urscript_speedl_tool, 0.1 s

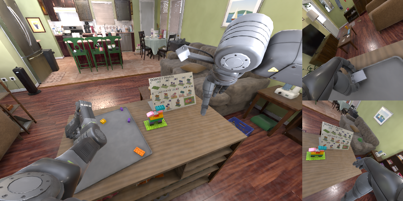R 187 234 315, 0 100 0, 43 0 90, 96, tips 15 -12 123, 21 106 124, 4 106 125, -13 107 122, -28 104 102. L -500 634 481, 0 100 0, 75 0 66, 31, tips 15 -22 125, 24 -70 126, 7 -66 126, -10 -41 66, -22 -40 59. Base. Camera 662, 0 59 81, 100 0 0

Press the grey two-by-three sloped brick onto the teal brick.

speedl(in_tool([0.000, 0.000, 0.000, 0.00, 0.00, 0.00]), a=5) # right
rq_move(0) # right
set_thumb([0.000, 0.000, 0.000]) # right
set_index([0.000, 0.000, 0.000]) # right
set_middle([0.000, 0.000, 0.000]) # right
set_ring([0.000, 0.000, 0.000]) # right
set_little([0.000, 0.000, 0.000]) # right
speedl(in_tool([-0.015, 0.034, -0.091, 0.00, 0.00, 0.00]), a=5) # left
rq_move(221) # left
set_thumb([0.001, -0.020, -0.010]) # left
set_index([0.000, 0.017, -0.002]) # left
set_middle([-0.010, 0.012, -0.009]) # left
set_ring([0.000, 0.000, -0.020]) # left
set_little([0.000, 0.000, -0.010]) # left
set_base([0.000, 0.000, 0.00])
